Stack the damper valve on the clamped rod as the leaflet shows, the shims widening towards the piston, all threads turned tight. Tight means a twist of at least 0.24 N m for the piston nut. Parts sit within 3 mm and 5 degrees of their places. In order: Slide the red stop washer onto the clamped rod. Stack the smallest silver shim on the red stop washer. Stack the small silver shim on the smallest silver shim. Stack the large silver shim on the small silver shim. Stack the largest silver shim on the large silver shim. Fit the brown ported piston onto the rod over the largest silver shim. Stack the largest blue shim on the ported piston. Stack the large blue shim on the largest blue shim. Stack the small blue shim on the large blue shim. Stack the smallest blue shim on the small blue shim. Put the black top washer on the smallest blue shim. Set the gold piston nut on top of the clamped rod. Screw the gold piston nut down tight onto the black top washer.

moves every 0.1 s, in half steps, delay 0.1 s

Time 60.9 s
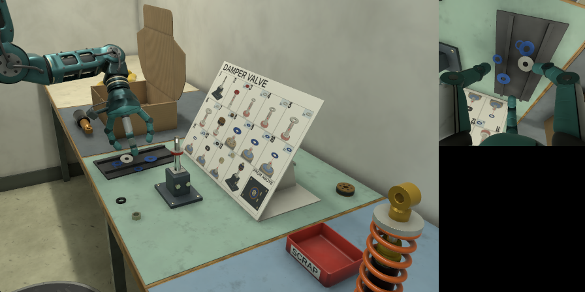C525 R444610486520598494474511596084t500449653i543525653m456525652e379549462

hold
R500512497
R500524497
R499526499
R500518500
R504508499
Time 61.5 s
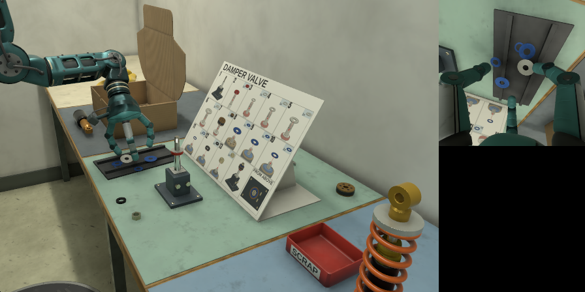C525 R444614485520598495474511596085t500449653i543525653m456525652e379549462

R509502498
R513500496
R513500496
R509500498
hold
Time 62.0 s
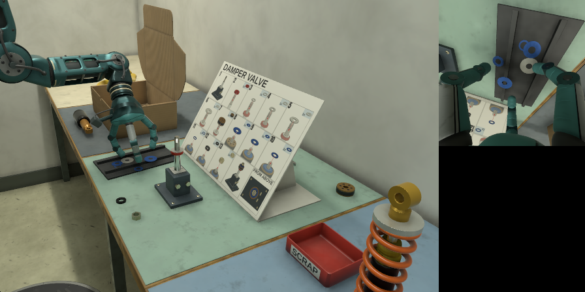C525 R447615485520598495474510596085t500449653i543525653m456525652e381548463

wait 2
R509502498
R516506494
R514510495
R509512498
R507508499
